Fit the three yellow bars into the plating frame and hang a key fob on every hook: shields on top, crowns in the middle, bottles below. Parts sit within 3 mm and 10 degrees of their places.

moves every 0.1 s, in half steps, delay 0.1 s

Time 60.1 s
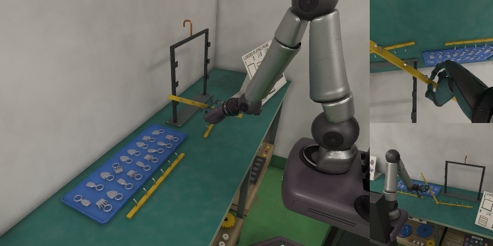C533 R520627483455498589459589481003t518534607i520560608m507545563r490543555l478542551e574520414

R501484590521464476500e518508555
R503486591520466478500e517510556
R503488591519466479500e516512555
R505490592518466481500
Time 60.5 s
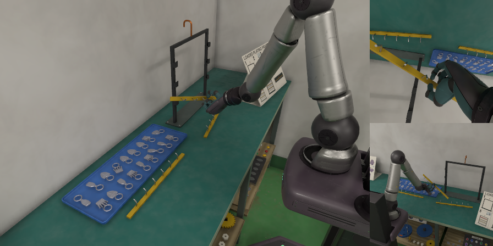C533 R519624497438495578474596486003t518534607i520560608m507545563r490543555l478542551e576521422

R503492594516468482500
R505492595515468484500
R505494598512468484500
R507498599512468484500
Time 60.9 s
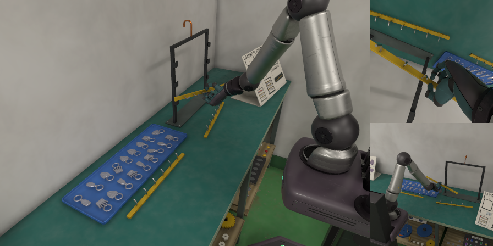C533 R519623512424495565486599491003t518534607i520560608m507545563r490543555l478542551e579524432

R508500605512468484500
R510506611509466485500
R509510619509464485500
R511516623507462485500
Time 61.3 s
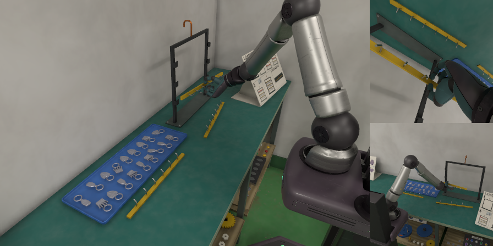C533 R519624529413498549496600496003t518534607i520560608m507545563r490543555l478542551e580530443

R511522623505460484500
R511526617503462487500t503518489
R508530607500464487500
R505530588500468490500
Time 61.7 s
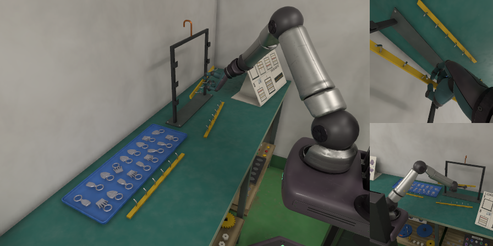C533 R520628549404505529504600498003t518534607i520560608m507545563r490543555l478542551e577543458

R500530568499472492500
R496526548499482494500
R492520529
R492512514
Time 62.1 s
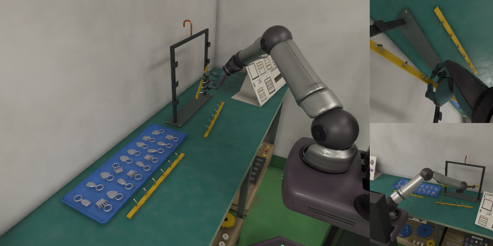C533 R520633560402510515509600498003t518534607i520560608m507545563r490543555l478542551e576559470

R496504505
hold
hold
hold
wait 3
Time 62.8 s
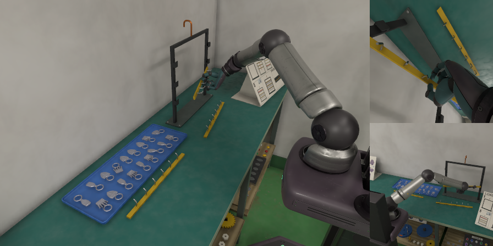C533 R519635561402510515510600498003t518534607i520560608m507545563r490543555l478542551e576562472

hold
R499496494
hold
hold
R500496497
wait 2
R485496503497510500500
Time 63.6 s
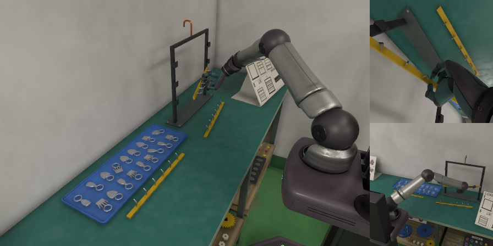C533 R519634561402510515509600498003t518534607i520560608m507545563r490543555l478542551e576562472

R470496510493522502500
R455496516490532503500
R452498519490534503500
R457502520495526506500
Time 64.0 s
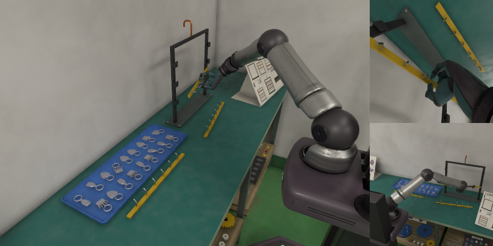C533 R515634563403509523508600495003t518534607i520560608m507545563r490543555l478542551e573562471

R461510518500514513500t504518489
R472520514505506516500
R481528508508502519500
R492532504506500515500
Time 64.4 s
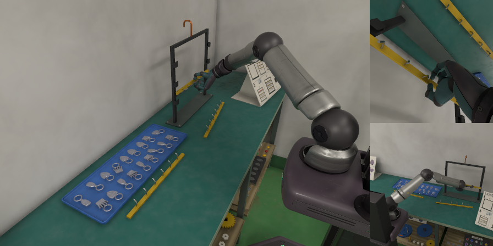C533 R508636567406505534502600492003t519534607i520560608m507545563r490543555l478542551e570565471

R496534499
R497530498
R497524498
R500514500
